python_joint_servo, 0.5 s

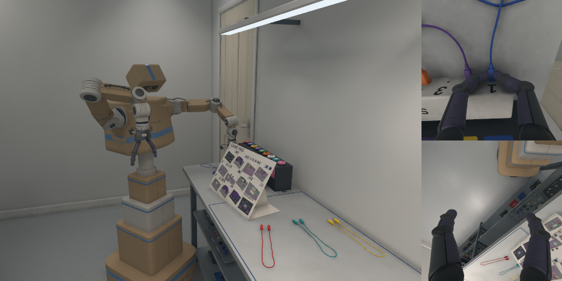R joints 145 42 -131 118 -72 33 68, 337 -322 269, 0 0 -100, 0 100 0, 126, tips 0 -74 146, 0 74 147. L joints 97 52 -125 84 -61 7 83, 390 439 30, -1 -1 -100, -76 64 1, 4, tips 0 10 145, 0 -10 145. Torso joints 512. Base. Camera 1331 -1238 699, -54 81 -25, 83 55 0
right.servo_j([2.531, 0.725, -2.280, 2.060, -1.251, 0.577, 1.182])
right.gripper.move(0.126)
right.move_thumb(0.000, -0.074, 0.146)
right.move_index(0.000, 0.074, 0.147)
left.servo_j([1.695, 0.910, -2.181, 1.471, -1.058, 0.128, 1.441])
left.gripper.move(0.004)
left.move_thumb(0.000, 0.010, 0.145)
left.move_index(0.000, -0.010, 0.145)
torso.move(0.512)
base.move(0.000, 0.000, 0.000)

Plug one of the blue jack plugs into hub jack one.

left.servo_j([1.696, 0.920, -2.174, 1.486, -1.056, 0.113, 1.444])
left.gripper.move(0.000)
left.move_thumb(0.000, -0.026, 0.118)
left.move_index(0.000, 0.040, 0.101)
